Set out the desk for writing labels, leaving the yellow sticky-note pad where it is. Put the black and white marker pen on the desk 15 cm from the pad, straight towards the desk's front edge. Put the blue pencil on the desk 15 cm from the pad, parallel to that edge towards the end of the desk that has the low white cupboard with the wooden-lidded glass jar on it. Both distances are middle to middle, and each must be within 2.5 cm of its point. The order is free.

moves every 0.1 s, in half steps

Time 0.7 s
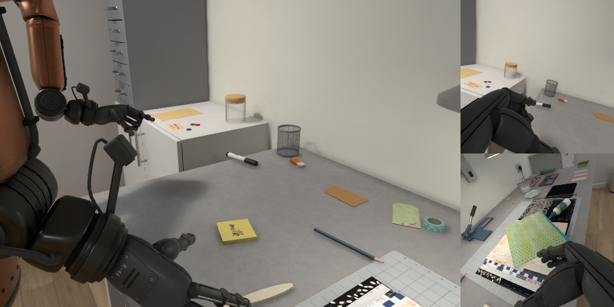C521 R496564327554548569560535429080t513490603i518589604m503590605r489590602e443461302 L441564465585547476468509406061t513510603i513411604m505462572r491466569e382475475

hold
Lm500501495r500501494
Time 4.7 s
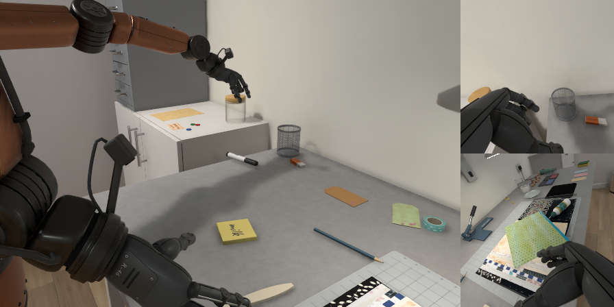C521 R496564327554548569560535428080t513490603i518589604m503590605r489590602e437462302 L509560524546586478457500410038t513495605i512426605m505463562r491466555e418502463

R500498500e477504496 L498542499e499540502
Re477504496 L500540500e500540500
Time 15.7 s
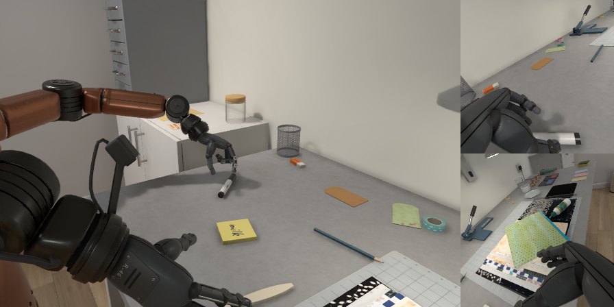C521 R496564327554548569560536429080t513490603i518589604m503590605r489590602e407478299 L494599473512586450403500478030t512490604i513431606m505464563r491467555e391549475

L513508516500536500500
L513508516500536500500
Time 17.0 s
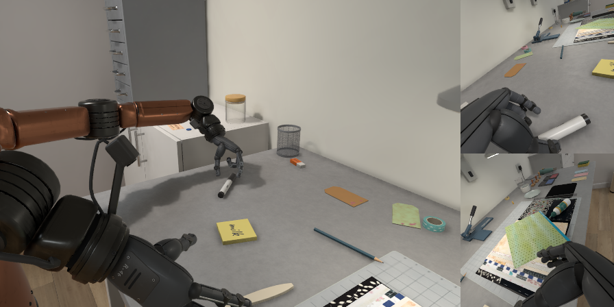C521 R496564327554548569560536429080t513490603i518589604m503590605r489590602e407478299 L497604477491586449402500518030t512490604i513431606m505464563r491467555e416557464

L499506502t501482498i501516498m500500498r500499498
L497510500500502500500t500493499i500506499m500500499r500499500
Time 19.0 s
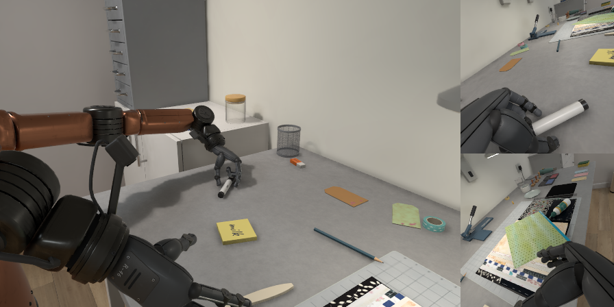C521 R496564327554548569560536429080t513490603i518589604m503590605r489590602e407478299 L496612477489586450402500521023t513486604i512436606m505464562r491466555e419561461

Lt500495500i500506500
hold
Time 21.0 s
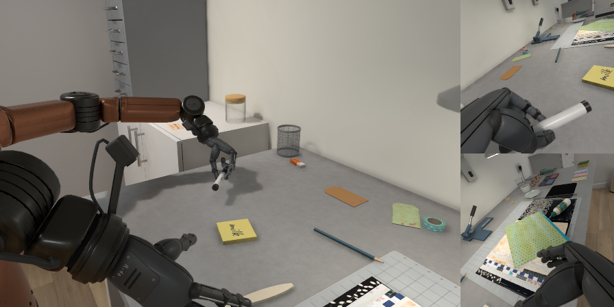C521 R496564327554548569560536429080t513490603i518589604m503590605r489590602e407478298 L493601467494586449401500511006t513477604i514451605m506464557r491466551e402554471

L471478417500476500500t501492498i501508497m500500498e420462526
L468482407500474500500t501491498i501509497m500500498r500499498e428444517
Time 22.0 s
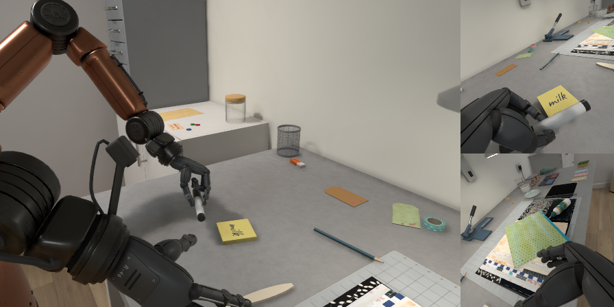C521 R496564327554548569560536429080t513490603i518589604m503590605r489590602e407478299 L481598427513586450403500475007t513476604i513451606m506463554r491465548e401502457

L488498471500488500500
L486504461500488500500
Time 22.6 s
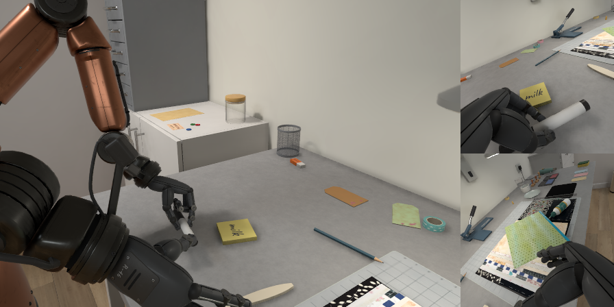C521 R496564327554548569560536428080t513490603i518589604m503590605r489590602e407478299 L474602407523586454411500455007t513477604i513451605m506463555r491465549e416493439

L478532442502484501500
L485530459500490500500
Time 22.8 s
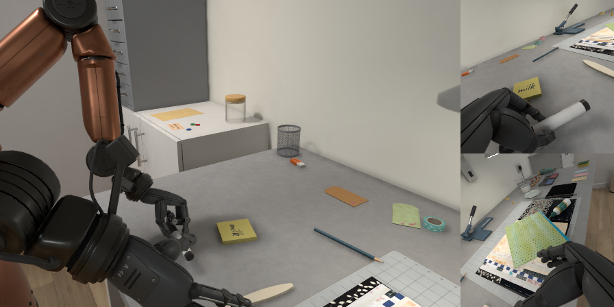C521 R496564327554548569560536428080t513490603i518589604m503590605r489590602e407478299 L472605402525586456413500451007t513477604i513451605m506463555r491465549e422496436

L492526475500494500500
L496520489
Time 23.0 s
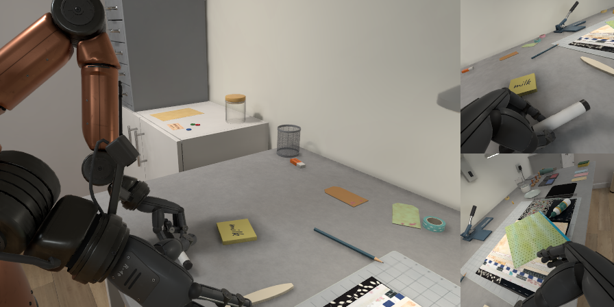C521 R496564327554548569560536428080t513490603i518589604m503590605r489590602e407478299 L472608400526586456414500449007t513477604i513451605m506463555r491465549e426499434

hold
L500502500
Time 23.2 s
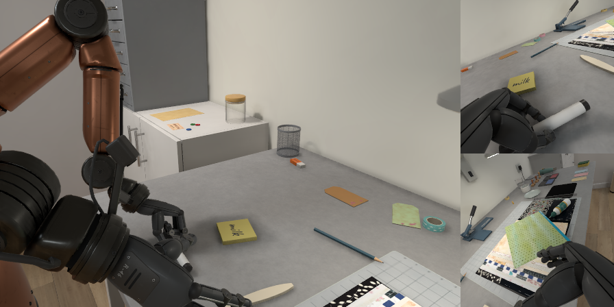C521 R496564327554548569560536428080t513490603i518589604m503590605r489590602e407478299 L472609399526586456414500449007t513477604i513451605m506463555r491465549e427500434

hold
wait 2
L500502500
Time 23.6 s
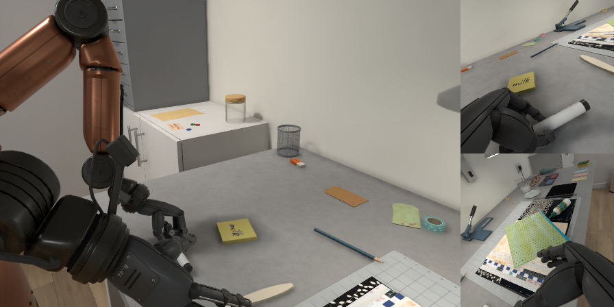C521 R496564327554548569560536428080t513490603i518589604m503590605r489590602e407478298 L472609399526586456414500449007t513477604i513451605m506463555r491465549e427500434

L500506500
L500508500
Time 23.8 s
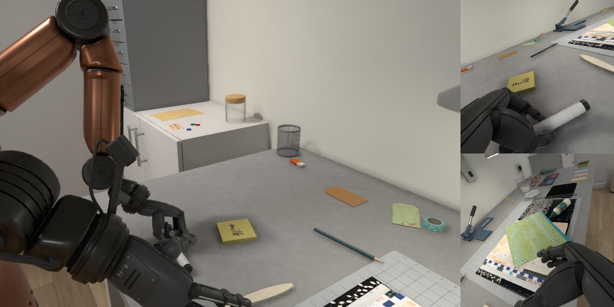C521 R496564327554548569560536429080t513490603i518589604m503590605r489590602e407478298 L472610399526586456414500449007t513477604i513451605m506463555r491465549e428501435

L500510500
L500508500
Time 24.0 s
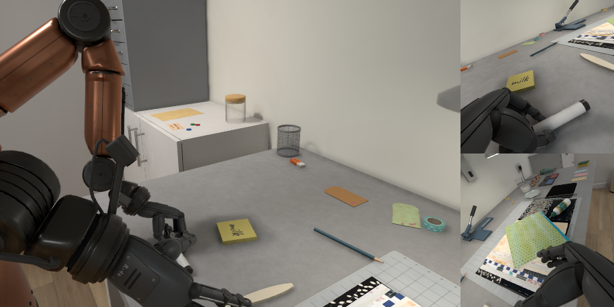C521 R496564327554548569560536429080t513490603i518589604m503590605r489590602e407478299 L472611399526586456414500449007t514477604i513451605m506463555r491465549e428502435

L500498500t500494498m500500501r500500501
Lt500493498i501506498
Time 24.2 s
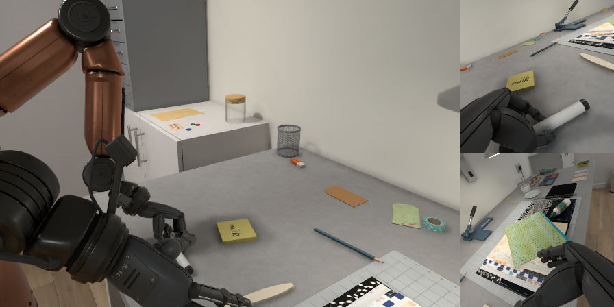C521 R496564327554548569560536429080t513490603i518589604m503590605r489590602e407478299 L472611399526586456414500449007t514477604i513451605m506463555r491465549e428502435

L498500499m500499500r500500499
Lr500500499
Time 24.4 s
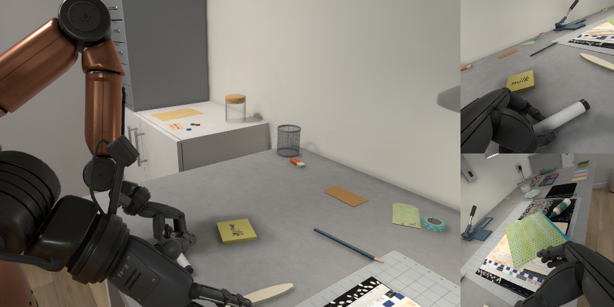C521 R496564327554548569560536429080t513490603i518589604m503590605r489590602e407478299 L472611399526586456414500449007t514476604i513451605m506463556r491465549e428502435

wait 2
Lm500500499
Lt500497500i500501500
Lt500508502i499486502m500500501r500500501
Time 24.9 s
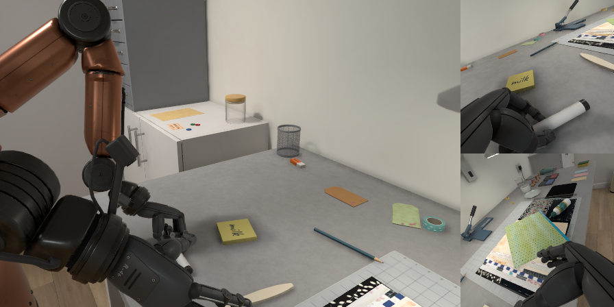C521 R496564327554548569560536429080t513490603i518589604m503590605r489590602e407478299 L472611399526586456414500449007t514476604i513451605m506462555r491465549e428502435

Lt499522502i498472501r500501503
Lt499528500i498471500m500501504r500501505
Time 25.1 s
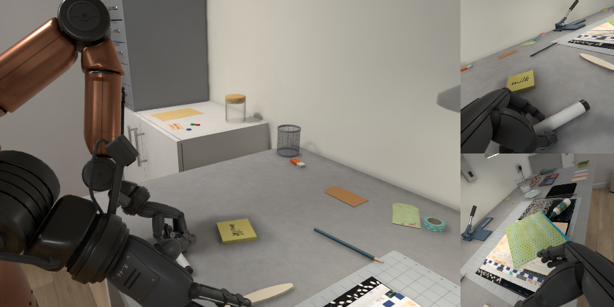C521 R496564327554548569560536429080t513490603i518589604m503590605r489590602e407478299 L472610399526586456414500449020t513484606i513440607m506462556r491465550e428501435

Lt500523498i500474498r500501505
Lt500516497i501483497m499500505r500501504
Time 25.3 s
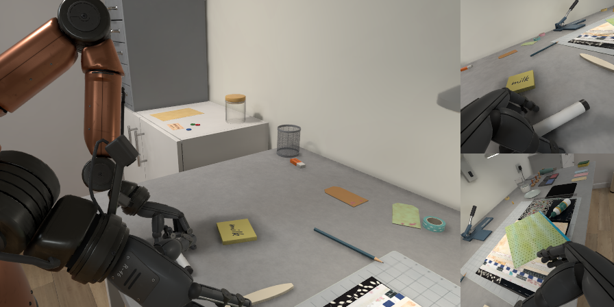C521 R496564327554548569560536429080t513490603i518589604m503590605r489590602e407478299 L472611399526586456414500449047t513502606i512421606m506463558r491466553e428502435

Li501490497m499500504
hold
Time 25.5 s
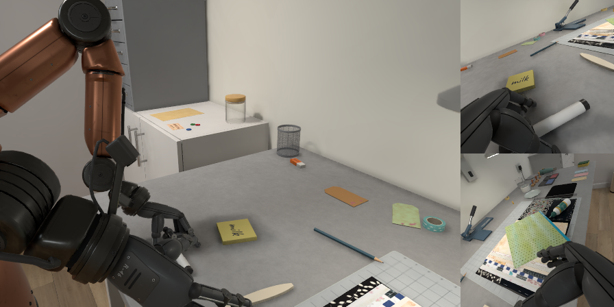C521 R496564327554548569560536429080t513490603i518589604m503590605r489590602e407478299 L472611399526586456414500449057t513508604i512414605m505463560r491466555e428502435

L500498500t500497501i500503501
L503490500t500491499i500510496
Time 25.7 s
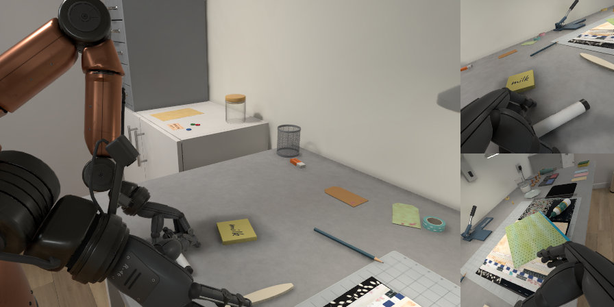C521 R496564327554548569560536429080t513490603i518589604m503590605r489590602e407478299 L472611399526586456414500449058t513509604i513415605m505463562r491466555e428502435

L507478501t500487494i500512491
L526466501t500488489i500510487
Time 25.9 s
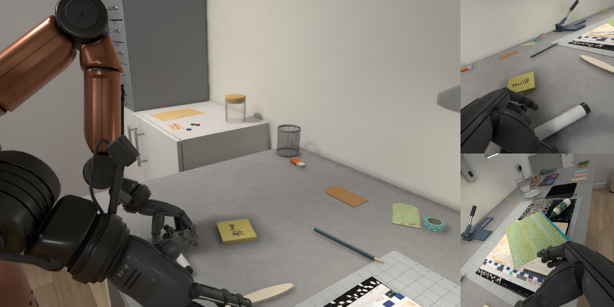C521 R496564327554548569560536429080t513490603i518589604m503590605r489590602e407478299 L472609399526586456414500449048t513503604i513422605m505463562r491466555e427499434

L550460503500498500500t500489487i501508489
L573462504t500488492i501510495
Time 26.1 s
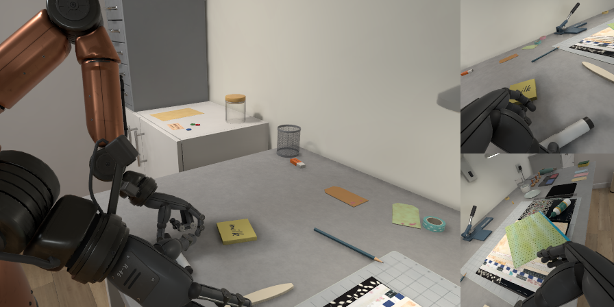C521 R496564327554548569560536429080t513490603i518589604m503590605r489590602e407478298 L478604400526586456414500449034t513493595i513430593m505463562r491466555e425496432

L590466506502496501500t500489496i501510498
L600472506502494501500t500494499i500501499
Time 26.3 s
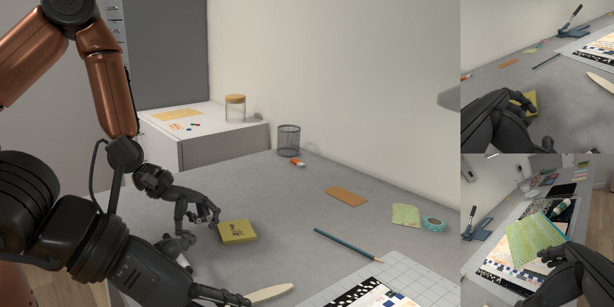C521 R496564327554548569560536428080t513490603i518589604m503590605r489590602e407478298 L487601401526586457415500447023t513486591i514437592m505463562r491466555e425494430

L601480505502494501500t500494498i501508497m500500499r500500499
L603486506502494501500t500499499i500503500m500500501r500499500
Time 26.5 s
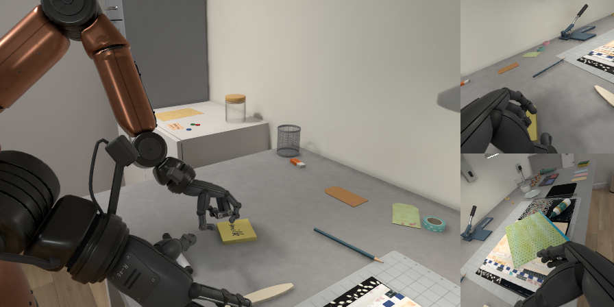C521 R496564327554548569560536428080t513490603i518589604m503590605r489590602e407478299 L496599401527587458416500446021t513484591i514437591m505463562r491466555e427495426

L603490506502494501500
L603496506502494501500t501499500r500500501
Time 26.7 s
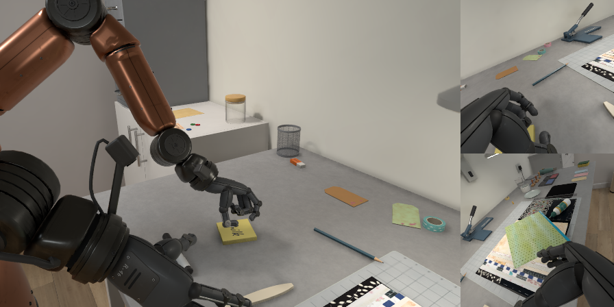C521 R496564327554548569560536428080t513490603i518589604m503590605r489590602e407478299 L510598402527587459417499444017t513482590i514441591m505463562r491466555e432497422

L601500507502494501500t501494499i501507498m500500499r500500499
L603502509503492500500t500500501i500499500m501500500r500501500
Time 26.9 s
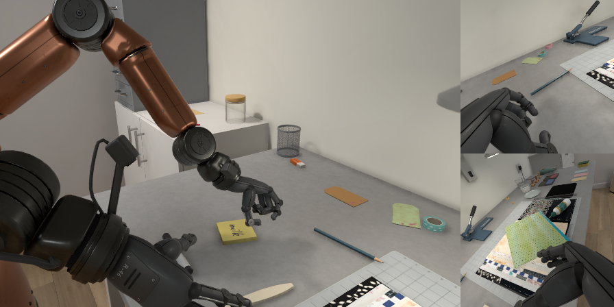C521 R496564327554548569560536428080t513490603i518589604m503590605r489590602e407478299 L521598403527588460419499442015t514480590i514442591m505463562r491466555e437500417

L604504507503492500500t500501501i500498501
L603510506502494501500t500502501r500500501
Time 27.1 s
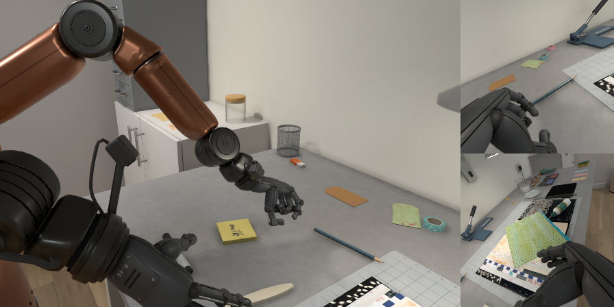C521 R496564327554548569560536428080t513490603i518589604m503590605r489590602e407478299 L530598404528588462420499440014t514480590i514443591m505463562r491466555e442506409

L603514509502494501500i500499500
L600518509501494498500
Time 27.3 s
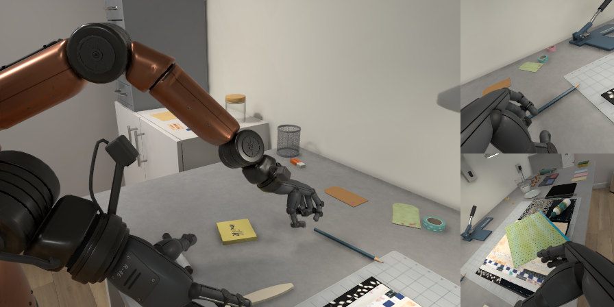C521 R496564327554548569560536428080t513490603i518589604m503590605r489590602e407478299 L543601405527589463421498438016t514481591i514440592m506463563r491466556e448514399

L591524507503494497500
L573532507503494500500
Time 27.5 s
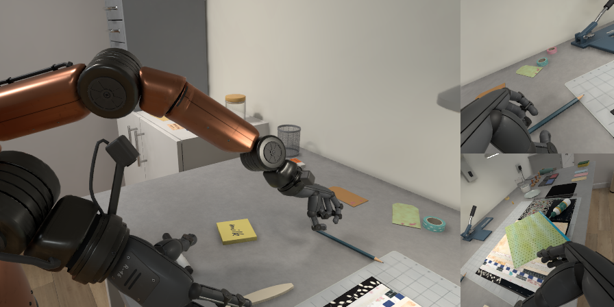C521 R496564327554548569560536428080t513490603i518589604m503590605r489590602e407478299 L554603406528589464423499437016t514481591i514441591m506463563r491466556e453527393

L554536504
L531532503501496498500
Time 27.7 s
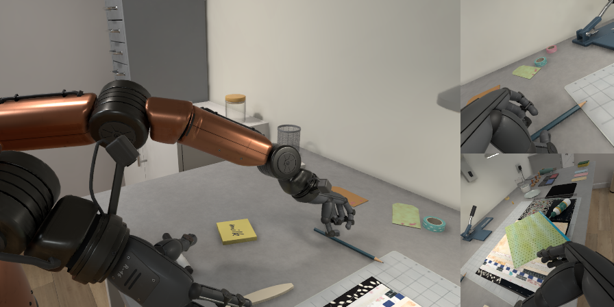C521 R496564327554548569560536428080t513490603i518589604m503590605r489590602e407478299 L560607406528590465423499436016t514481591i514441591m506463563r491466556e455540393

L514524502
L506510500
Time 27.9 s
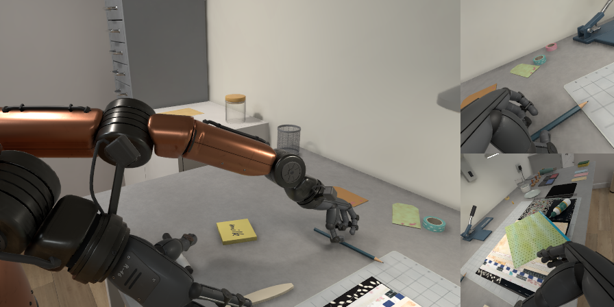C521 R496564327554548569560536428080t513490603i518589604m503590605r489590602e407478299 L561610406529589466424500435016t514481591i514441591m506463563r491466556e455546393

L502504501
hold
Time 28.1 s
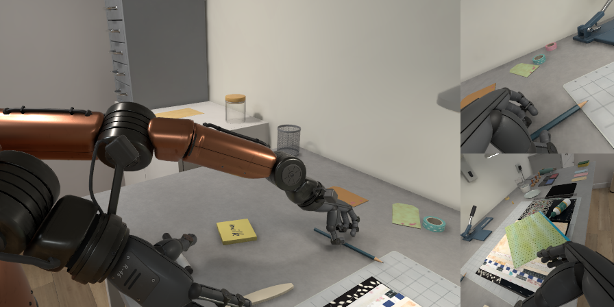C521 R496564327554548569560536428080t513490603i518589604m503590605r489590602e407478298 L562611406529589466424500435016t514481591i514441591m506463563r491466556e455547394

hold
hold
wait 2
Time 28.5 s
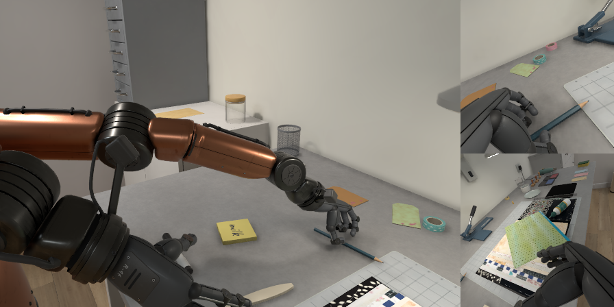C521 R496564327554548569560536429080t513490603i518589604m503590605r489590602e407478298 L562611406529589466424500435016t514481591i514441591m506463563r491466556e455547394

L499496502
hold
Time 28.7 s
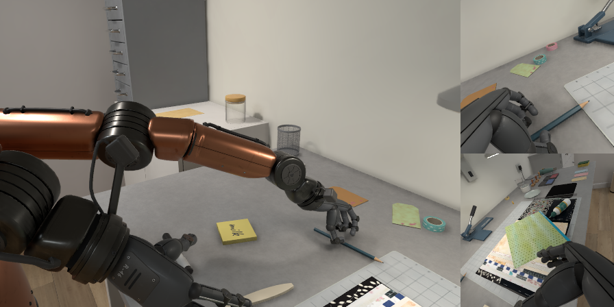C521 R496564327554548569560536429080t513490603i518589604m503590605r489590602e407478299 L562610406529589466424500435016t514481591i514441591m506463563r491466556e455547394

hold
hold
L500502500t500498500i500501500
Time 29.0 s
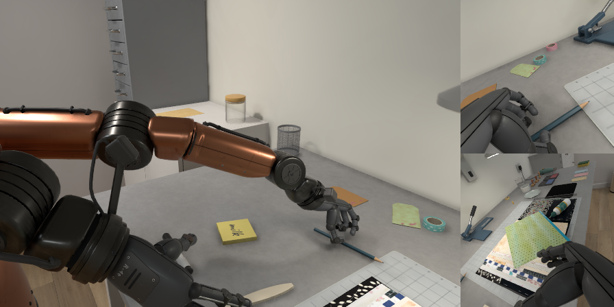C521 R496564327554548569560536429080t513490603i518589604m503590605r489590602e407478299 L562610406529589466424500435016t514481591i514441591m506463563r491466556e455546394

L500506500498502499500t501493498i501506498m499500498r500500498
L499508502498504499500t500498499i500502499m499500500r500500499
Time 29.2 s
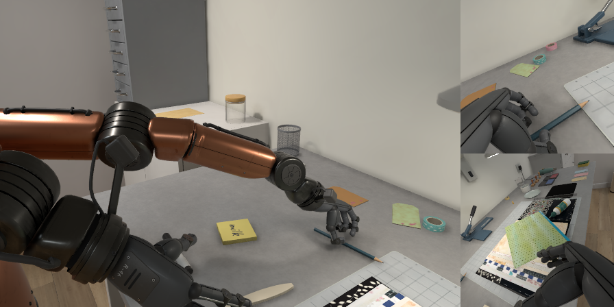C521 R496564327554548569560536429080t513490603i518589604m503590605r489590602e407478299 L562611406529589465424500435013t514479590i514442591m506463562r491466555e455547394

L499508502498504499500t501492497i501507497m500500498r500500498
L499510502498504499500t500501500i500501501m500500501r500500501
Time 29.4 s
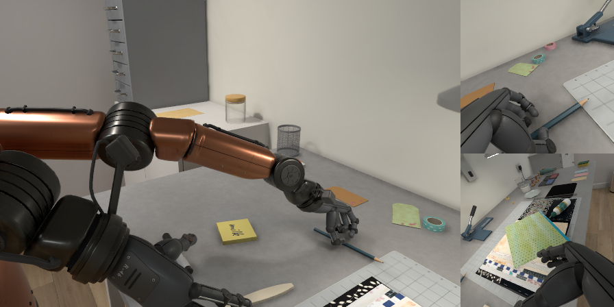C521 R496564327554548569560536429080t513490603i518589604m503590605r489590602e407478299 L561612406529589464423500436009t514476589i515445590m505463562r491466554e455547395

L499512502498504499500t500496499i501506499m500500499r500500499
L499512502498504499500t499504502i499497502m500500501r500500501
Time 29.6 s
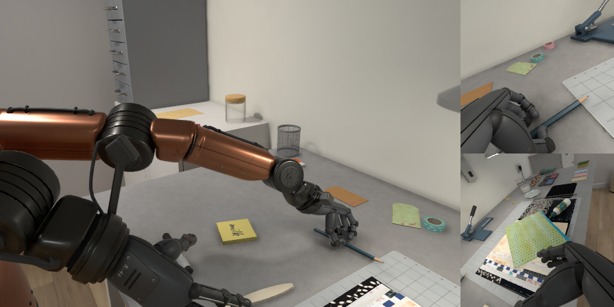C521 R496564327554548569560536429080t513490603i518589604m503590605r489590602e407478298 L561613406529588463422500438007t515475589i515447590m505463561r491466555e455548396

L500510500t500503501m500500501
L500510500500502500500
